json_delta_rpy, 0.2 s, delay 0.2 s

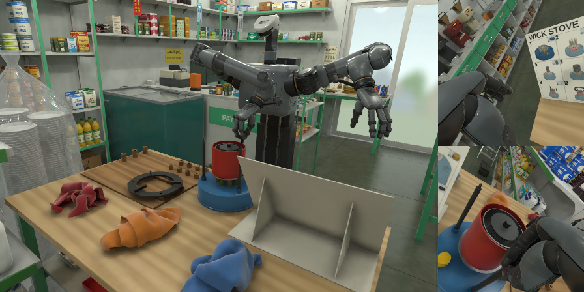R 454 97 237, 6 -3 -100, 92 -38 7, 0, tips 15 39 122, 24 51 124, 6 58 124, -14 42 57. L 399 522 333, 0 0 -100, -70 -71 0, 96, tips 17 13 122, 29 -106 123, 6 -107 125, -18 -107 121. Camera 1417 636 579, -78 -53 -33, -57 82 2

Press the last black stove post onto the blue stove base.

{"right": {"position": {"x": -0.1, "y": 0.0, "z": 0.0}, "grip": 0.03, "thumb": {"thumb_x": -0.4, "thumb_y": -3.6, "thumb_z": 0.9}, "index": {"index_x": 0.1, "index_y": 3.2, "index_z": 0.6}, "middle": {"middle_x": 0.0, "middle_y": 3.0, "middle_z": 0.8}}}
